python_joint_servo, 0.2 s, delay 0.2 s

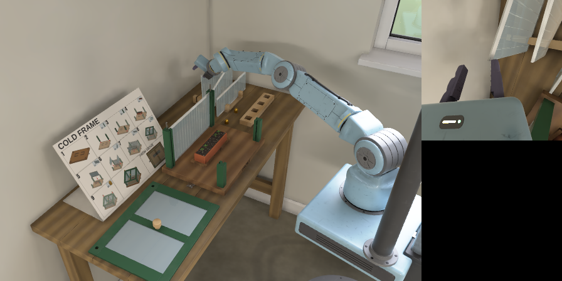R joints 19 77 29 32 -51 32 -115, 910 -181 185, 74 -16 -66, -64 -44 -62, 46. Torso joints 586. Base. Camera -173 989 1018, 53 -59 -60, -75 -66 -1
arm.servo_j([0.329, 1.335, 0.502, 0.557, -0.884, 0.551, -2.005])
arm.gripper.move(0.046)
torso.move(0.586)
base.move(0.000, 0.000, 0.000)

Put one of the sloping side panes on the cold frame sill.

arm.servo_j([0.318, 1.433, 0.549, 0.411, -0.862, 0.584, -2.113])
